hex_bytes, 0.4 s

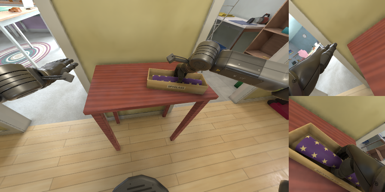R 197 335 415, 0 100 1, 8 -1 100, 38, tips 14 22 124, 21 78 125, 4 72 125, -12 78 122, -28 80 110. L -330 308 352, -9 92 38, 19 39 -90, 29, tips 56 -104 74, 26 -143 97, 5 -153 102, -17 -145 98, -40 -123 85. Base. Head -10 32. Camera 368, 4 75 66, 100 -5 0

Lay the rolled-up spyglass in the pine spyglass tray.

80480562A8167FC8037518008B080A8007C47FA8027398068007AF8018017BE7F3800800800800800800B1C800800800800800800800800800800800800800800800800800800800800
